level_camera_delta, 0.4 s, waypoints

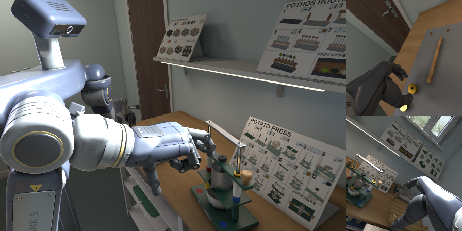R 3 235 330, 35 90 26, 81 -43 39, 96, tips 15 -12 123, 24 105 124, 7 106 126, -10 40 66, -21 39 60. L -327 612 1407, 0 100 0, -12 0 -99, 43, tips 15 -18 124, 24 -76 126, 7 -76 125, -10 -40 66, -22 -40 59. Base. Camera 675, -2 37 93, 100 6 0

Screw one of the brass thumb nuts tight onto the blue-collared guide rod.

R500500500500500500499t500500500i500500500m500500500r500500499l500500500 L500538498501500499501t499499500i500500500m500500500r500500500l500500500 B500500500
